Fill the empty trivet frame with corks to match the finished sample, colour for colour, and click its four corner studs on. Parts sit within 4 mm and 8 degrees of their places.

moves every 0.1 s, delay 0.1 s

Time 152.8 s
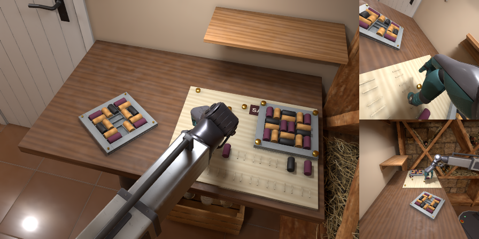C548 R518695411500600506477494597039t515508622i515587623m506536587r492531578l481532570e512649363

R551500484501510499500
R551500484501510499500
R551500485501510500500
R551501485501510500500
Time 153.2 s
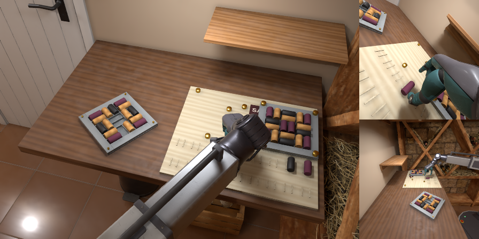C548 R537695405500600508490493599039t515508622i515587623m506536587r492531578l481532570e528649356

R551500485501510499500
R551500484501510499500
R551500484501510500500
R550501485501510500500
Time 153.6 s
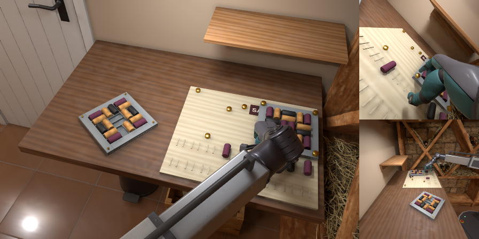C548 R562695397501600509506491599039t515508622i515587623m506536587r492531578l481532570e544650350

R545503487501510499500
R538505488501509499500
R526507492501507499500
R515508495501506500500
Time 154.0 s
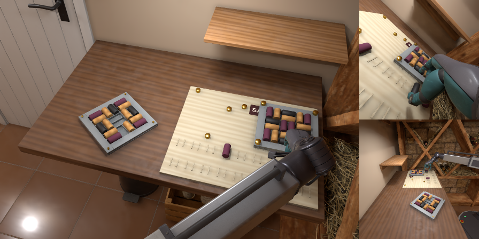C548 R582697391502599511521489597039t515508622i515587623m506536587r492531578l481532570e558651345

R506505499
hold
R499500501
hold
